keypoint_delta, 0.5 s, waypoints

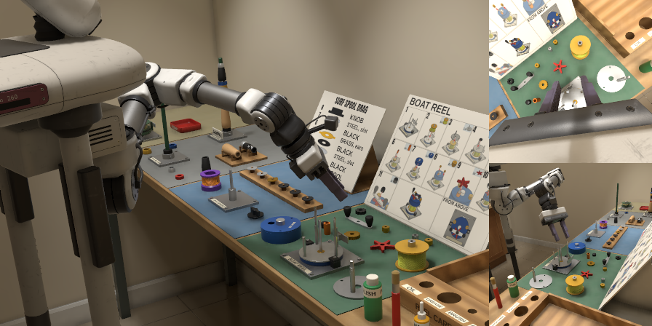R 155 578 1524, 59 81 1, 2 0 -100, 39. Camera 744, -2 31 95, 100 8 0

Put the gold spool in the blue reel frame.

R632579454506490514518490515
